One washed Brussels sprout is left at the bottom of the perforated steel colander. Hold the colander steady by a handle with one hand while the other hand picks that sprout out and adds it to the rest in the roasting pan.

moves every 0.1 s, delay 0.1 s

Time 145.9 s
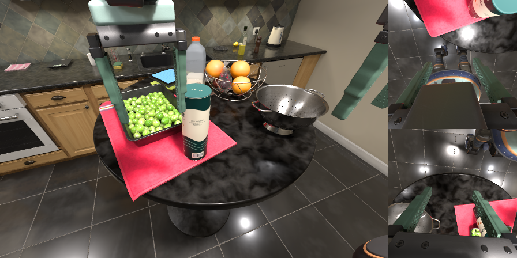C540 R563536303501600501405501468080e609505255 L483540305501600500595499532080e431494257

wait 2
R501500501500502501500
R504501502500506502500
R507501504501509504500
R509502505501512505500
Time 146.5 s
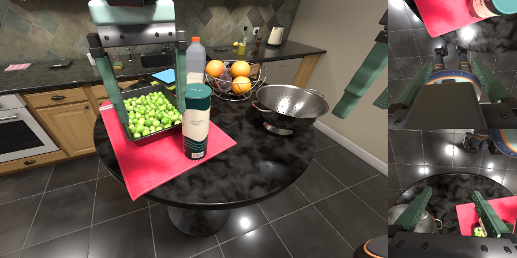C540 R565536304498600501403498475080e610506255 L483540305501600500595499532080e431494257

R511503506500516507500
R513504507500519508500
R514506509499521509500
R515508511498524511500e514523499
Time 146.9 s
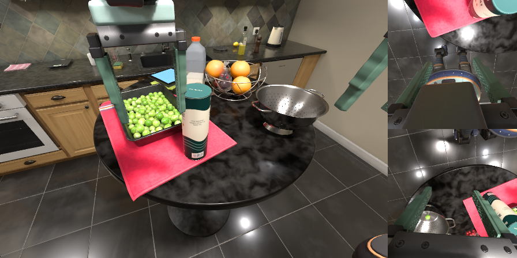C540 R570538307486599503401486502080e615513253 L483540305501600500595499532080e431494257

R516510512497526512500e515527502
R515513514495527512500e514528503
R514515516493529513500e512529505
R511517517491529513500e511531508
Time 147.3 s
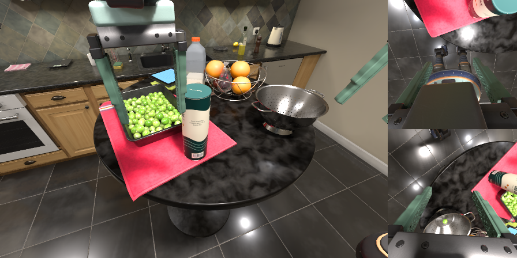C540 R576544313469595506415470542080e621525254 L483540305501600500595499532080e431494257

R507520519489529513500e509532512
R503522521487528512500e506529517
R499523523485528511500e504530520
R494522524483527510500e501527524
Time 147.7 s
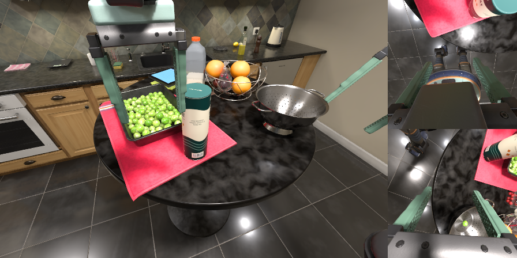C540 R578553322454589505448468579080e624539261 L483540305501600500595499532080e431494257

R489522524482526508500e499525526
R484521525481525506500e496521529
R480519526481523503500e493515531
R477517525481523501500
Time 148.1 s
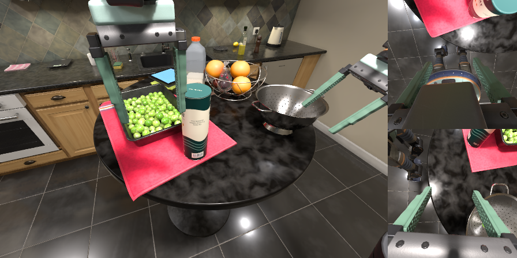C540 R572562332446584500484490598080e622548273 L483540305501600500595499532080e431494257

R475514525482523498500e488507531
R474512524483523496500e486501531 Le499498500
R474509523485522494500e485494529 Le500500500
R475505523486524491500e482490529
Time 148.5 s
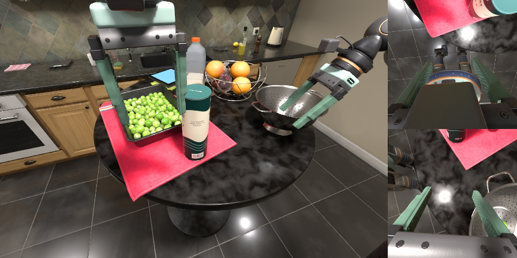C540 R561568343449586496516514598080e617549286 L483540305501600500595499532080e431494257

R477502522488524489500e482484525
R481500520490524489500e483481521
R486497518493523489500e484480517
R490496517495523489500e484479515
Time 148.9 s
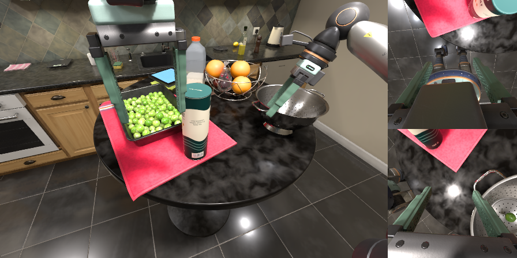C540 R553568351462593498551523583080e609541297 L483540305501600500595499532080e431494257

R493494517498523489500e486478510
R496491516500522489500e486477508
R499490514501521490500e488477504
R502490512502519491500e489480503
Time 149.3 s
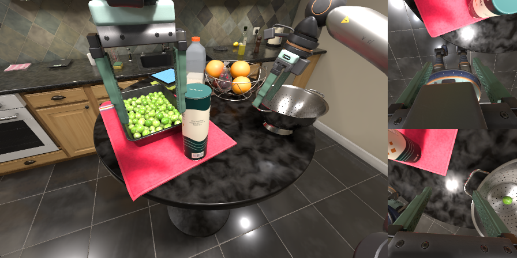C540 R551564358478597506578513561080e603531300 L483540305501600500595499532080e431494257

R503489511502517493500e491483501
R504490509503515494500e492484500
R504491508503513495500e494486499
R504492506503510496500e495490499
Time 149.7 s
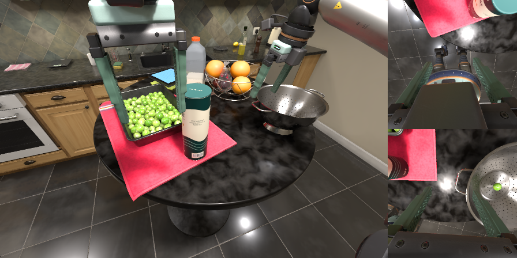C540 R553559363491599514591503541080e600525300 L483540305501600500595499532080e431494257

R503494504502507497500e496492499
R502496502501505498500
hold
hold
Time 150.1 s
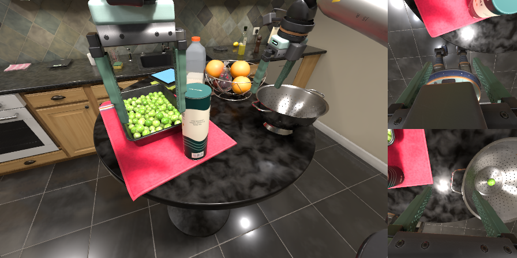C540 R553558364494598516594500535080e598522300 L483540305501600500595499532080e431494257

R499508501500500500460
R498516503500500500460
R498521504500501500460
R498521504500501500460
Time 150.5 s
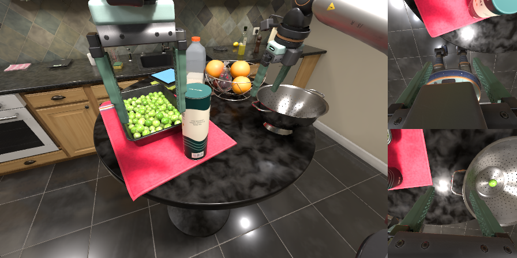C540 R553563364494598516594500535059e599524300 L483540305501600500595499532080e431494257

R499522504500501501465
R498522503
R498522503500501500500
R499520504
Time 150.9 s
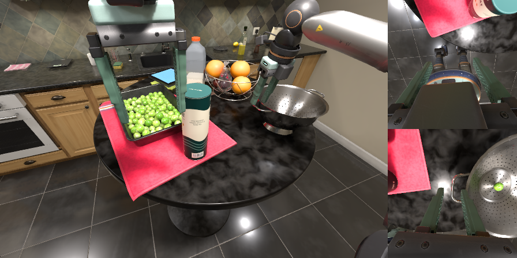C540 R552574366494598516594500533024e600528301 L483540305501600500595499532080e431494257

R499517503
R499513502
R500508501
hold
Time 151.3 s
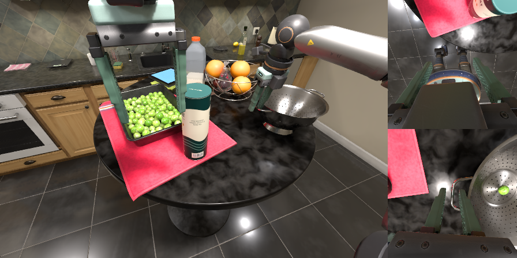C540 R552579367494598516594500533024e600530302 L483540305501600500595499532080e431494257

hold
hold
R500499500500500500476 L506505503502499495460
L513510505504499490500
L518514507506499486500
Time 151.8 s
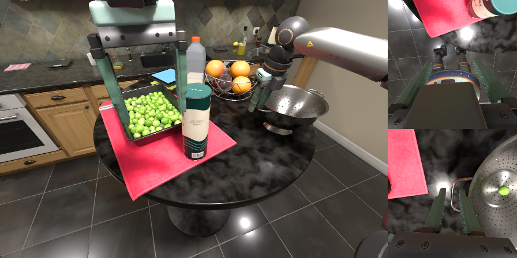C540 R552579367494598516594500533017e600530302 L485541306506600502594494533075e428495257

R500500500500499500500 L521515509507498483500
R501500496500496500500 L522516509508498481500
R503500492500493500500 L522515509508498482500
R505500487500490500500 L522515509508498482500e481509500
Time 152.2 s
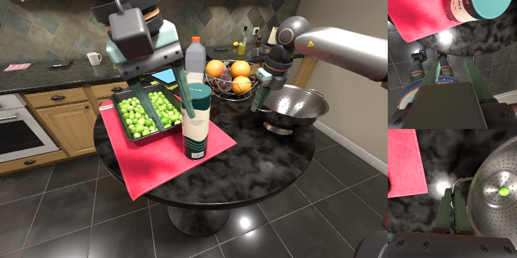C541 R552579366493598516593500537005e602530301 L494548309530595513589468533040e419499258

R506500485500488500500 L523515509507498482500e482509501
R507500482500485500500 L522514510507498482500
R508501479500483500500 L521514510508498482500
R509501478500483500500 L521514510508497482500
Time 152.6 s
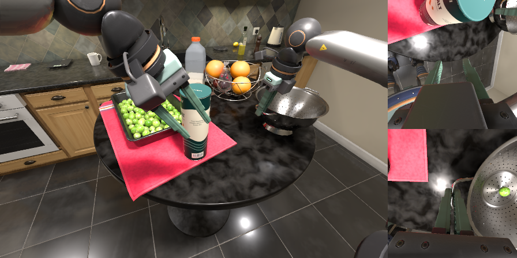C540 R555579359490598515584500554005e608534296 L503554313553582524575442531040e411504259

R509501477500484500500 L522513509508497482500
R508501476499484500500 L521513509508498482500
R505501475499486500500 L521512509508498482500
R500501476499489500500 L521512509507498482500
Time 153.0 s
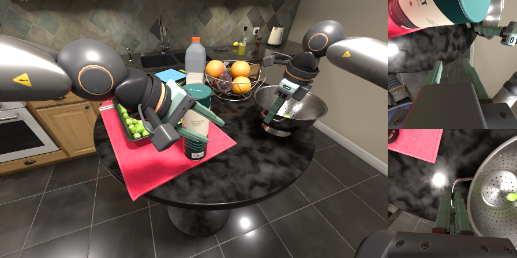C541 R558579348487598512566500575005e613539290 L513561318572559535554419525040e410508262

R497501478500492500500 L521512508508498481500
R495501483499496500500 L520511508508498481500e531488506
R495500489 L519510508508498482500
R496500495 L518511510508497482500
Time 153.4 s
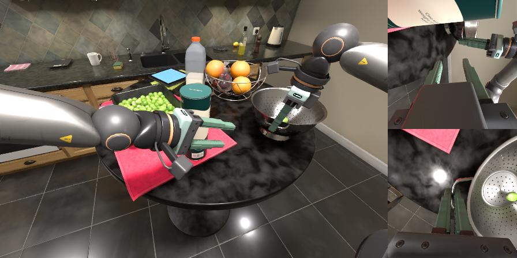C540 R557579341486598511560500580005e615541288 L521566320583537542532407517040e421505265

R498500499500500500500 L517511510507497483500
L515509508506498485500
L511506506506499488500
L506503503504499493500
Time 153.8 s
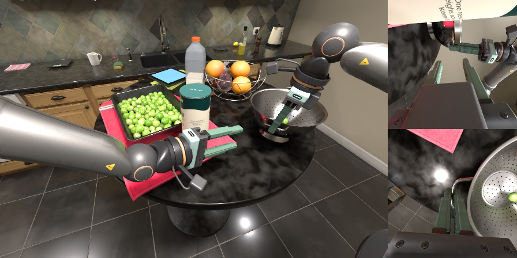C541 R556579340486598510561500579005e615541288 L528570324587512547509401509040e427515275

hold
hold
hold
R500501500500499500519
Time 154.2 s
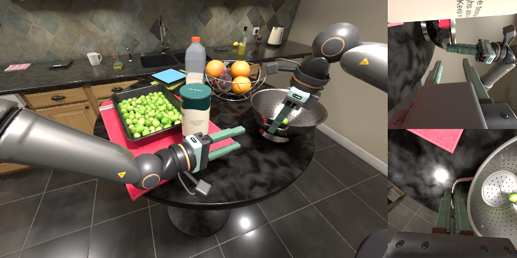C540 R556579340486598510561500579005e615541288 L529571324587508548505400507040e428517276

hold
hold
R500500500
hold
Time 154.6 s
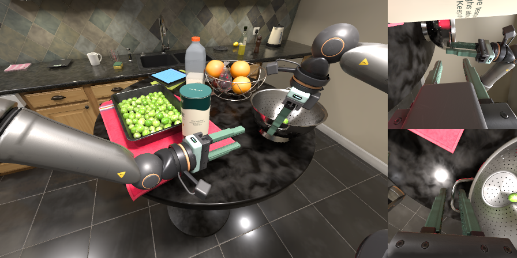C540 R556579340486598510560500580024e615541288 L529571324587508548505400507040e428517276

hold
R501491499
R504475498e498490500
R509466501500496499500
R514468508500490498500
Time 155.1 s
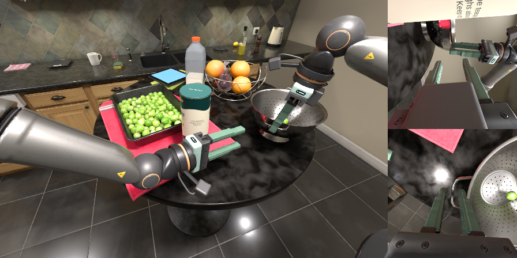C541 R557572339486598510560500580024e614538288 L529571324587508548505400507040e428517276

R518478516500485498500 L504501502
R518492521500482497500 L510502505
R519501522500481496500 L516502508
R518503522500482496500 L519502510
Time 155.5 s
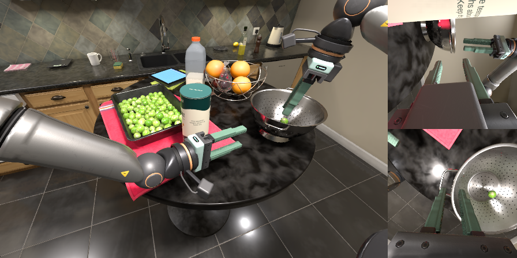C540 R565565346488599507540499592024e612535291 L532571326587508548505400507040e431518277

R518502522500482497500 L522503512e511515509
R518502523500481497500 L526504514e508525512
R518503523501481497500 L527504515e510526512
R518504523501481497500 L527503515e513524510
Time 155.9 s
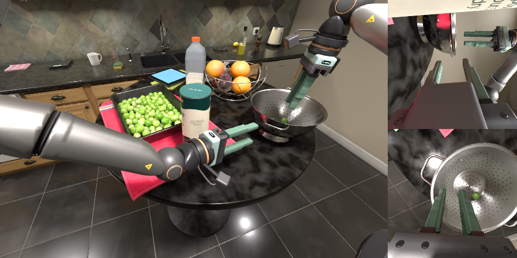C540 R573566356491600503513498599024e608532295 L542572331587508548505400507040e436527282

R518506521500481496500 L526503513e515522508
R517508521500481496500 L526503513e516520506
R517509522501481497500 L524502514e517522506
R518511521501481497500 L521502512e514519504
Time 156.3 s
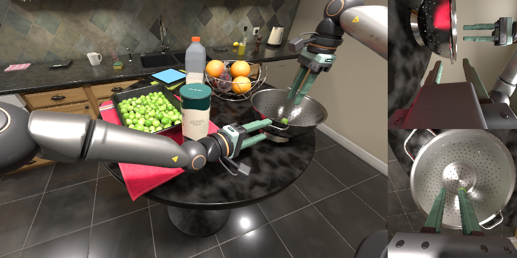C540 R581569365495600501485499599024e603531300 L553573337587508548505400507040e443536285

R515511518500483497500 L516502509
R512508516500486497500 L513501507
R508505511501491498500 L508500505e506509501
R504502504501496499500
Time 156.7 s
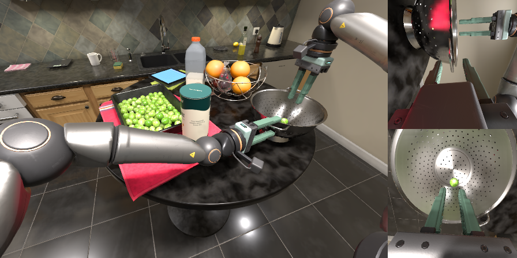C541 R587573372499600499463500593024e598531304 L560574341587508548505400507040e447542285

L500500500
hold
hold
R500500500500500500516 L500501500500501500460
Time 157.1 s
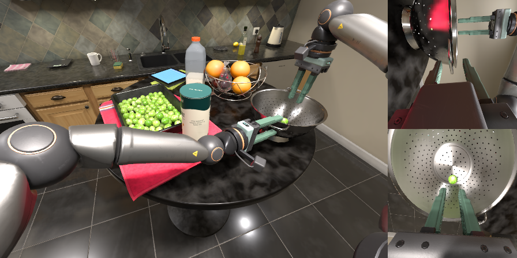C540 R587573373500600500461500592024e598531304 L560574341587508548505400507040e447542285

R500501500
R500510501 L500501500
R500521501 L500501500
R501530501
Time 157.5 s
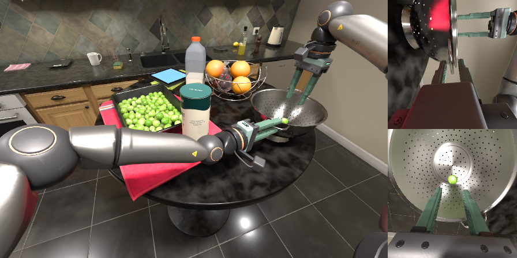C540 R587576373500600500461500592040e599533304 L561574341588508547505400507013e447543286

R501533501e507509496
R501530500
R500525500
R500515500
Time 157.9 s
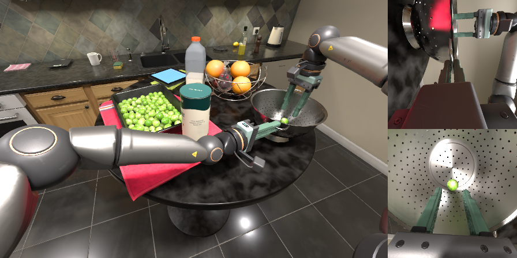C540 R588589373500600500461500592040e602536303 L560575341588508547505400507005e447543286

hold
hold
hold
R500509501
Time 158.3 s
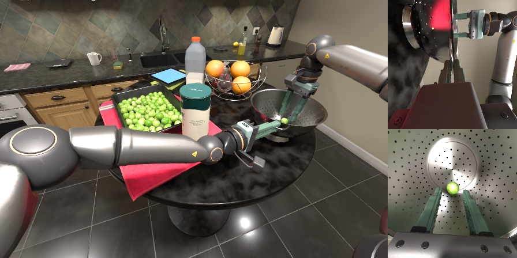C540 R588591373500600500461500592040e602537303 L560575341588508547505400507005e447543286

R501517501
R501519500
R500516500
R499510500
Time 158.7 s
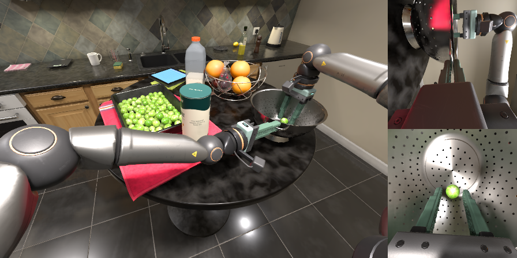C540 R588599373500600500461500592040e602539303 L560575341588508547505400507005e447543286

hold
R500500500
hold
R500500500500500500497
R500500500500500500496
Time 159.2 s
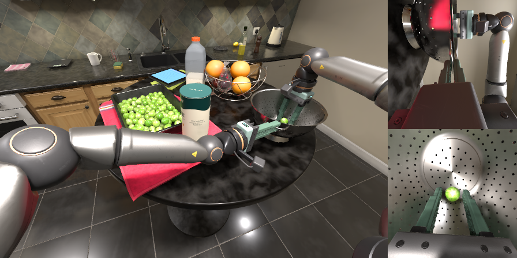C540 R588600373500600500461500592037e603540303 L560575341588508547505400507005e447543286

hold
R500500500500500500497
hold
R500500500500500500497
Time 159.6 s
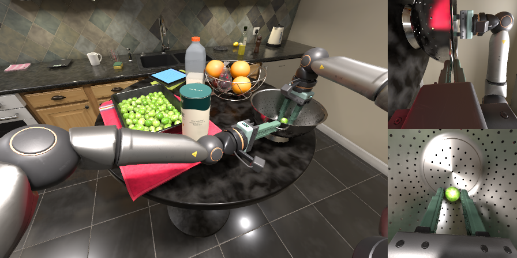C540 R588600373500600500461500592033e602540303 L560575341588508547505400507005e447543286

hold
R500500500500500500497
hold
R500500500500500500497
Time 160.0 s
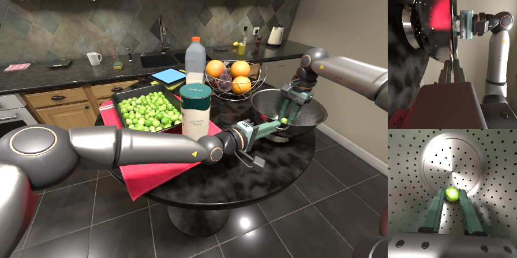C540 R588600373500600500461500592027e602540303 L560575341588508547505400507005e447543286

hold
hold
hold
R500500500500500500497
R500500500500500500496
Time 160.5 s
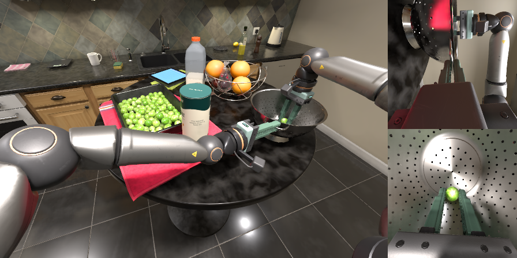C540 R588600373500600500461500592024e602540303 L560575341588508547505400507005e447543286

hold
hold
R500486500
R500471500
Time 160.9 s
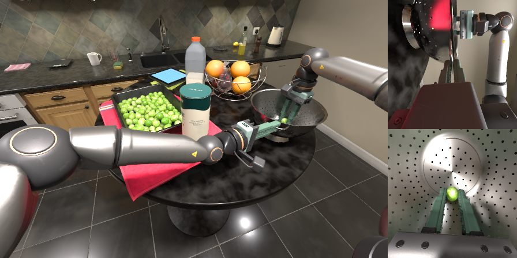C541 R588596373500600500461500592022e602539303 L560575341588508547505400507005e447543286

R499459500
R499453499500501500500
R494450499499504500500
R486450500499507500500e481476507
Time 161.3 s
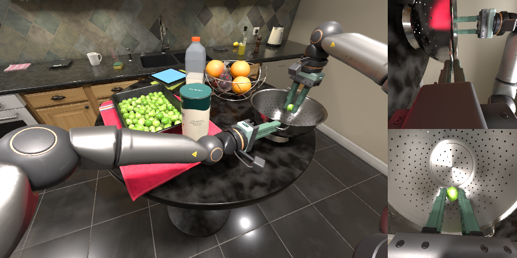C540 R587578373500600500463500593022e599533304 L560575341588508547505400507005e447543286

R476462500498511501500
R468473499497516501500
R465487499497518501500
R463496500498519501500
